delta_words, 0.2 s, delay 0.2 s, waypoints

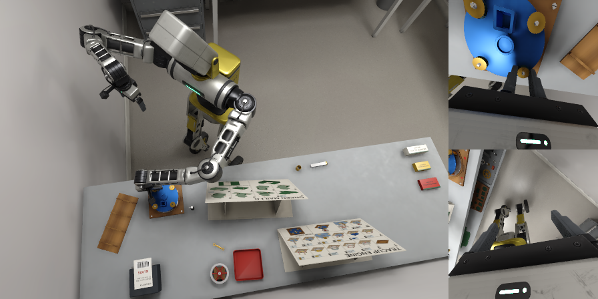R -382 999 612, 0 100 0, -80 0 60, 110. L -320 1261 282, 0 100 1, -99 0 -11, 23. Base. Camera 1329, 1 93 36, 100 -2 0

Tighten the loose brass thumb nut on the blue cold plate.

R right 1 near 1 cw 1 L down 1 cw 6 close 10 B500500500
